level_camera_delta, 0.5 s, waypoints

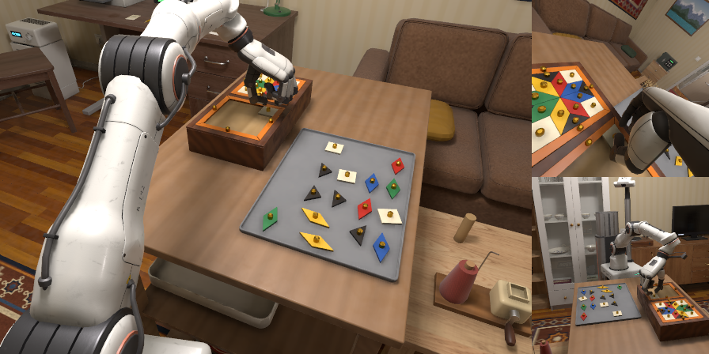R 27 481 901, -1 100 0, 100 1 2, 5, tips 24 47 154, 25 86 157, 9 62 105, -14 57 93, -30 55 84. Base. Camera 578, 2 63 77, 100 -3 0

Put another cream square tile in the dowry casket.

R585492467500487500501t500500500i500500500m500500501r500500500l500500500 B500500500
